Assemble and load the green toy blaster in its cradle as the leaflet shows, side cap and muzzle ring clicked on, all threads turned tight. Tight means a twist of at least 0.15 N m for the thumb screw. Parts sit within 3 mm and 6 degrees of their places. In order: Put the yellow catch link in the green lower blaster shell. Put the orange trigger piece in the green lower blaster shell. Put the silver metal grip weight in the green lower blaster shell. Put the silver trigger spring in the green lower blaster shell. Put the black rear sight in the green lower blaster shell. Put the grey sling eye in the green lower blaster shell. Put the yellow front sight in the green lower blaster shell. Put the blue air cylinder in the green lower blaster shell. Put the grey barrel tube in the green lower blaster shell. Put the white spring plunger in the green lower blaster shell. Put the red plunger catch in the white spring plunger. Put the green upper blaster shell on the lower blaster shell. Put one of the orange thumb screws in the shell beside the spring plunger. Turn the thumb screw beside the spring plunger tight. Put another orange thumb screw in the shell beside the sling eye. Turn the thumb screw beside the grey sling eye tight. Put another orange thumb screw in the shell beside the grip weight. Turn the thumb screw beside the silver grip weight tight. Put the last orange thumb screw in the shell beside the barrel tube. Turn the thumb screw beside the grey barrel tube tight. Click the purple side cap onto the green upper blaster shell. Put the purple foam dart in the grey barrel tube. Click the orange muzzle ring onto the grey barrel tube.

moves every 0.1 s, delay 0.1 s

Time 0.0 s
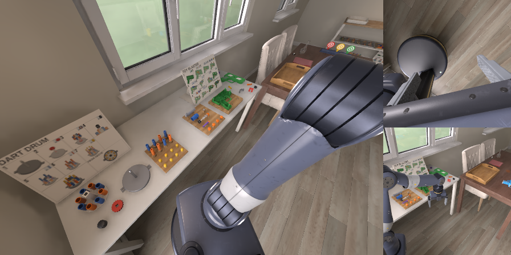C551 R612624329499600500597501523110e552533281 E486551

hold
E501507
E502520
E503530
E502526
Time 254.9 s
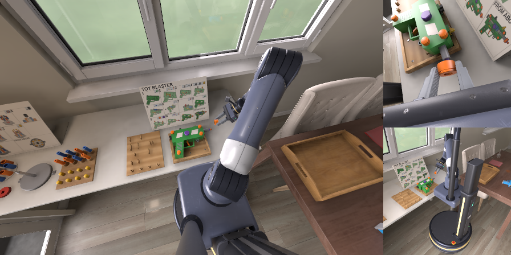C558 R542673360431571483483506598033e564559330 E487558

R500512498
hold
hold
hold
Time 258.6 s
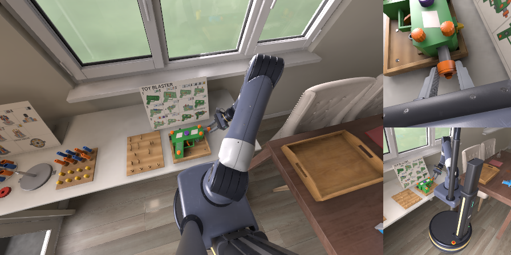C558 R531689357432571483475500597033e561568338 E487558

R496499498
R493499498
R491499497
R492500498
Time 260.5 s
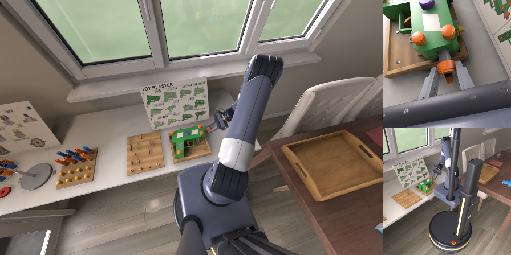C558 R530689357432571483475500597033e560568338 E487558

hold
hold
R500500499500500500513
hold
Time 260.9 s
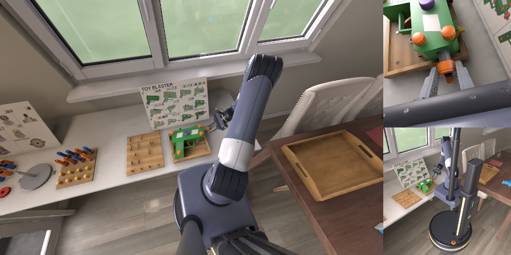C558 R530689356432571483475500597033e560568338 E487558

hold
hold
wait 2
R507492501
R514484503
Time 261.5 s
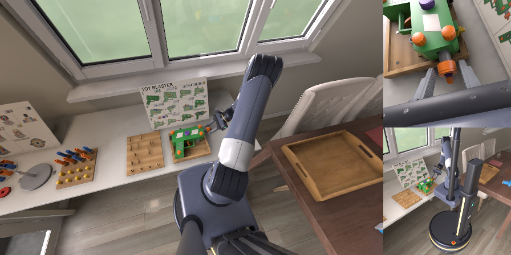C558 R530689356432571482475500597046e560568338 E487558

R520479504
R519477504499502499471
R505476498493509494500
R487478489487518488500
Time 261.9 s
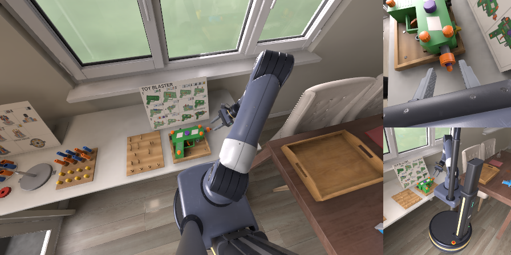C558 R537680358432572484478502598041e562563333 E487558

R470487479486523481500
R460497472488525475500
R457502469491525474500
R459502470493526475500
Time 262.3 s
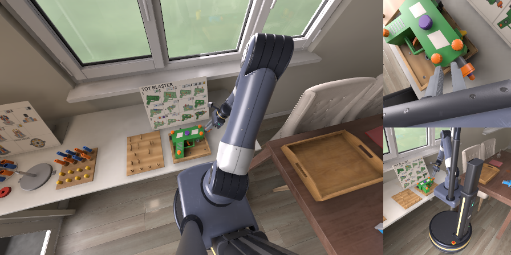C558 R524676349452587488516522596017e548548324 E487558

R464501473496525478500
R469500478498522482500
R473500481498519485500
R475500482499518486500
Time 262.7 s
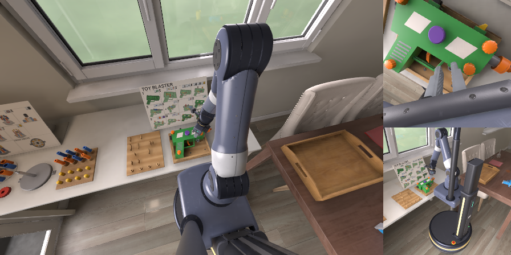C558 R509676338479598495554516583017e528540313 E487558

R476500482501518486500
R478501483502518488500
R485507488501519492500
R493512494500518496500
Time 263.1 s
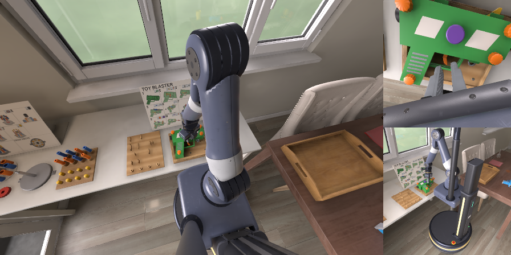C558 R499678330500600499577501563017e513539307 E487558

R498509499500512499500
hold
hold
hold
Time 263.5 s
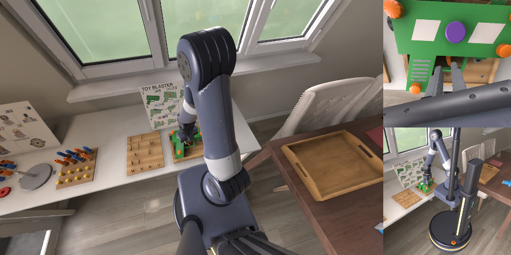C558 R498680330501600499584500555017e510541309 E487558

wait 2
R501500500
hold
R501500500
R501500500
hold
R501501500
R502510500500503501500
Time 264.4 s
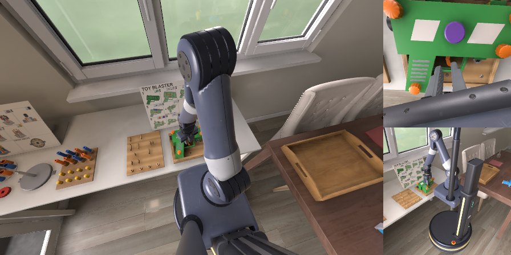C558 R498681330500600499584500555017e511541309 E487558

R503519500500505501500
R503520500500504500500
R501517500
R501509500
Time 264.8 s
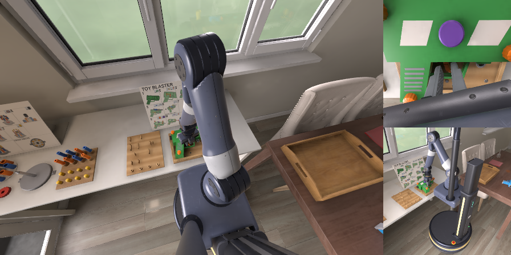C558 R499688330500600499587500550017e508545315 E487558

R501503500
hold
R500500499500500500490
hold
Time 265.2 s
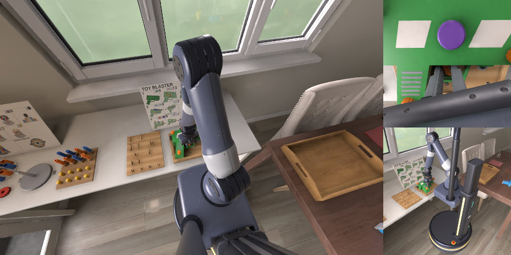C558 R499690330500600499587500550016e507547318 E487558

hold
hold
R501499500
R501499499499498500497
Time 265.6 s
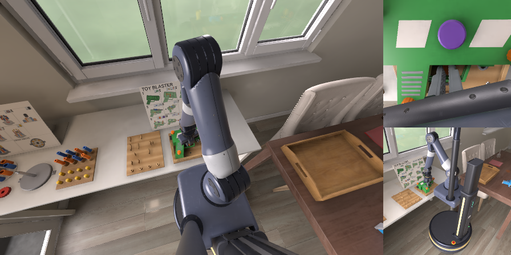C558 R499690330500600499587500550009e507547317 E487558

R502499499497496500500
R502499499497496500500
R502500499497496500500
hold
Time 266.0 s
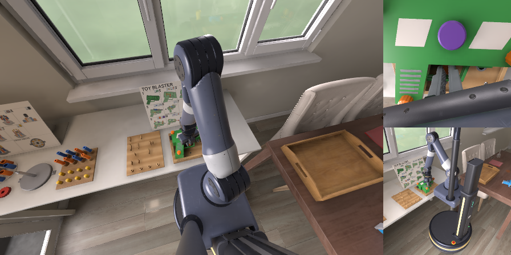C558 R500689330500600496584502554009e507548318 E487558

R501500499499499500506
hold
hold
hold
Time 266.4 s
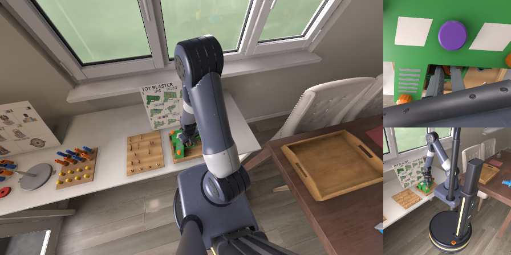C558 R500690330501600494583503556015e508548318 E487558

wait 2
R501490499
R501479499
R501473500
R501472500
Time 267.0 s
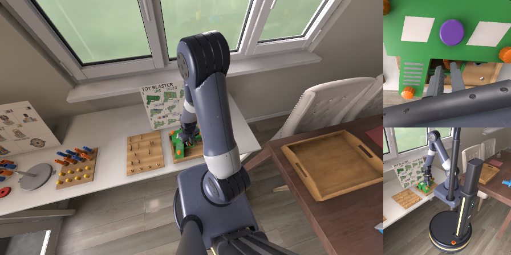C558 R500682330500600494583503556015e511542312 E487558

R505472501500500499500
R513475504
R527481509
R540487513
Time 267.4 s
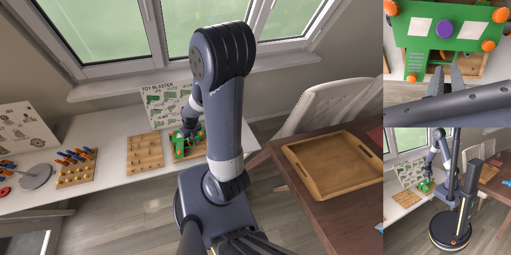C558 R504672331501600494583502556015e516537304 E487558

R548489515
R551490517
R553490518
R553490517
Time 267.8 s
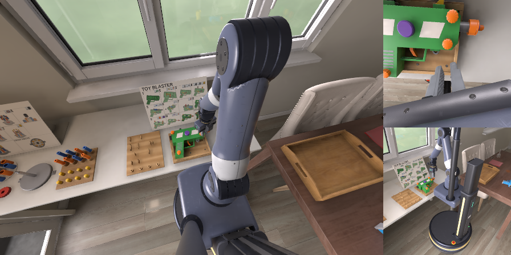C558 R524668338500600494583503556015e528534302 E487558

R552490517
R552490517
R546492515
R538493513
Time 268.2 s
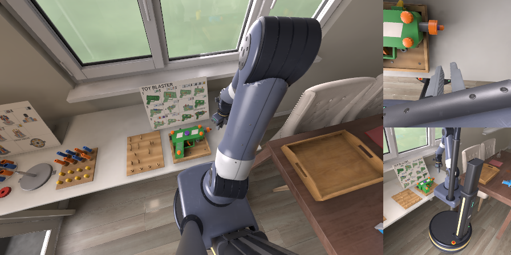C558 R546663345500600494583503556015e538534302 E487558

R528495509
R517497505
R508498502
hold
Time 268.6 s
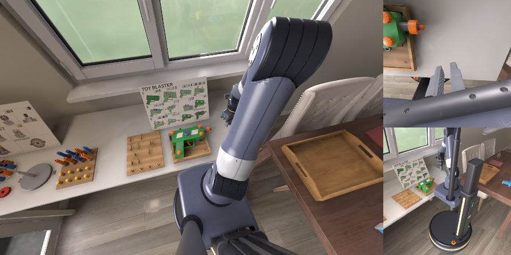C558 R556662348500600494583503556015e543535303 E487558

hold
R500500500
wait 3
R499500500
hold
hold
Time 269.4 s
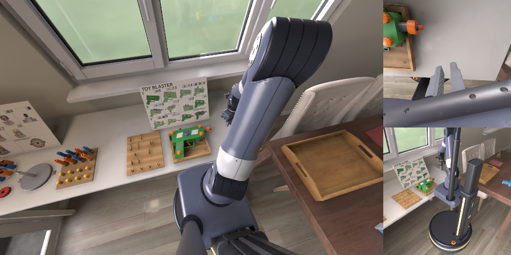C558 R556662349501600494583503556015e543535303 E487558

hold
R500500500500500500540
R500500500500500500540
R500499499500500500540
R500499499500500500540
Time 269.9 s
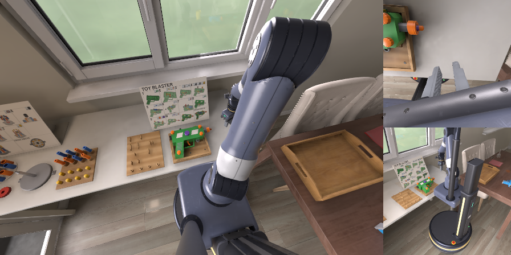C558 R556662349501600494583503556028e543535303 E487558

R500500499500500500533
R500500500
hold
hold
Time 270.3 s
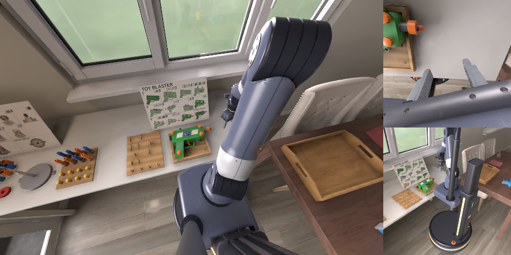C558 R556662349501600494583503556064e543535303 E487558

hold
hold
hold
hold
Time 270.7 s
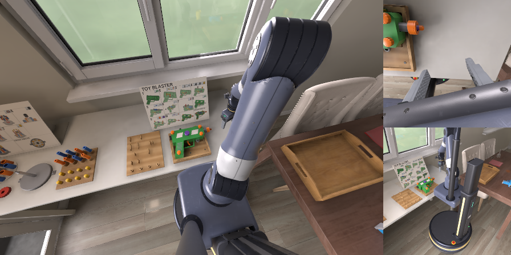C558 R556662349501600494583503556070e543535303 E487558

hold
hold
hold
hold
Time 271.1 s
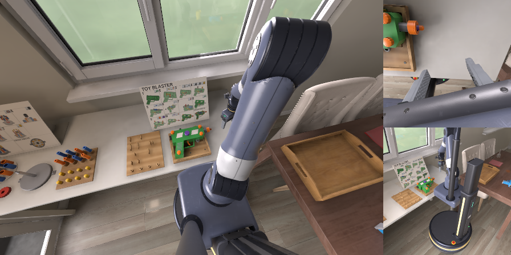C558 R556662349501600494583503556070e543535303 E487558

done
